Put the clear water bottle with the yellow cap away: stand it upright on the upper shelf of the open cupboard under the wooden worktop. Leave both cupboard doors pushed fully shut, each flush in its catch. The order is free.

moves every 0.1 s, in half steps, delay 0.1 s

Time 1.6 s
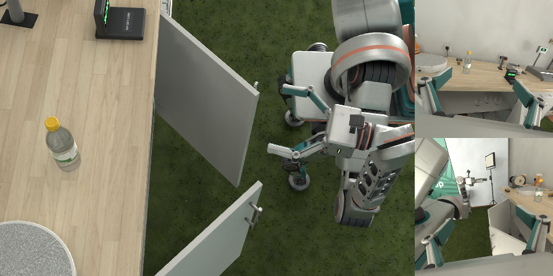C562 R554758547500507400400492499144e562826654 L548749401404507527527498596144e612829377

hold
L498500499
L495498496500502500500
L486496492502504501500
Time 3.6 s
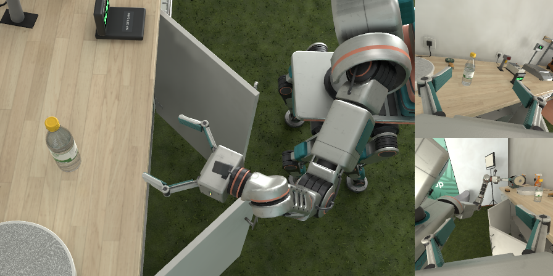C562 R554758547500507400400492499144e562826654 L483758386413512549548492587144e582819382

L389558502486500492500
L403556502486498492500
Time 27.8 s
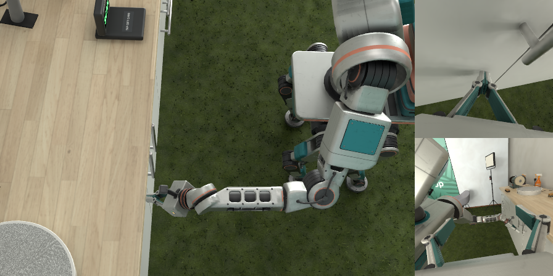C562 R554758547500507400400492499144e562826654 L468903413432567528537500593000e597854401

L549482498500500500540
L587472497500500500540
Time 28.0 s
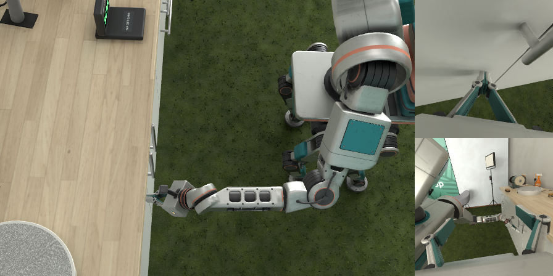C562 R554758547500507400400492499144e562826654 L468903413431567528537500593000e597854401

L609466498500500500540
L618464498500500500540e618486463
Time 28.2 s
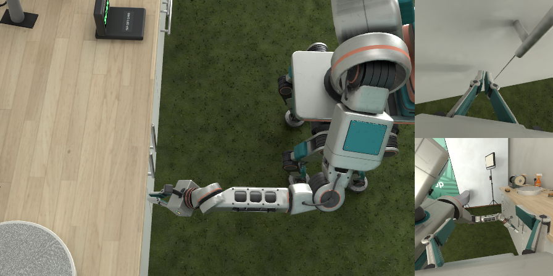C562 R554758547500507400400492499144e562826654 L474901413431567527537500593016e603853398

L617464500500500500540
L604466500502502501540
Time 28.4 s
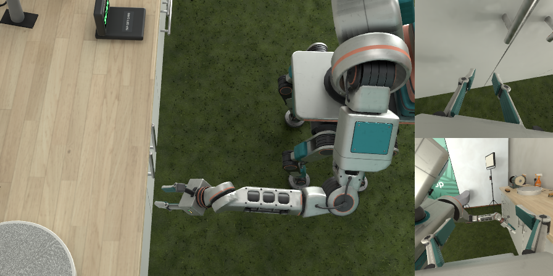C562 R554758547500507400400492499144e562826654 L486897412431567527537500593061e617852394

L588472499500502500540
L557482498500502500540
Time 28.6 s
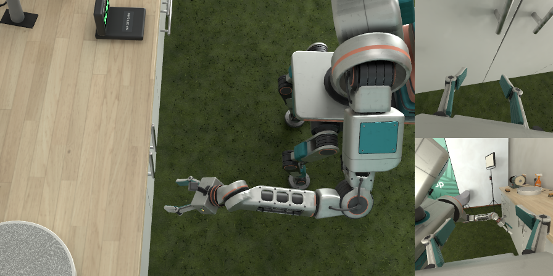C562 R554758547500507400400492499144e562826654 L492895412431567527537500593093e622851393

L531490501500500500536
hold
